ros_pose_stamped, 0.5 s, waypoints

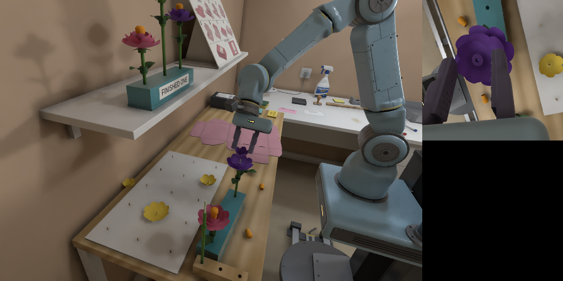R 477 224 222, 6 58 -82, 99 -11 -1, 35. Base. Camera 390 753 535, 25 -83 -50, -95 -32 6
pose: {position: {x: 0.4775, y: 0.2243, z: 0.2216}, orientation: {x: -0.710, y: -0.635, z: -0.224, w: 0.205}}
gripper: {position: 0.0354}
base: {forward: 0.0000, left: 0.0000, turn_left: 0.000}

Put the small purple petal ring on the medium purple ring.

pose: {position: {x: 0.4782, y: 0.2236, z: 0.2130}, orientation: {x: -0.710, y: -0.636, z: -0.225, w: 0.200}}
gripper: {position: 0.0352}
base: {forward: 0.0000, left: 0.0001, turn_left: 0.000}
